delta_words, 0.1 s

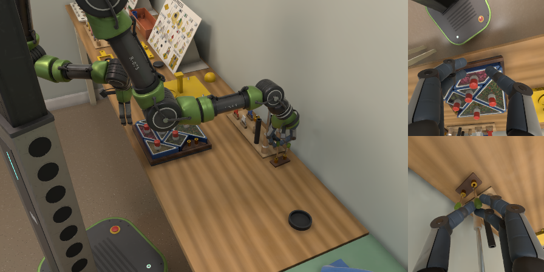R 267 875 1068, -3 98 20, -99 -5 13, 0, tips 0 -8 145, 12 14 147, -12 3 145. L -283 863 1194, 0 100 -4, -8 4 100, 32, tips 0 25 145, 12 -24 147, -12 -24 146. Base. Camera 1774, 0 62 78, 100 0 0

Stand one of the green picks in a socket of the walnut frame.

R left 8 up 47 near 2 tipaway 0t500506497i500488496m500499500 L right 0 tipaway 0 open 1t500501500i500500500m500500500 B500500500
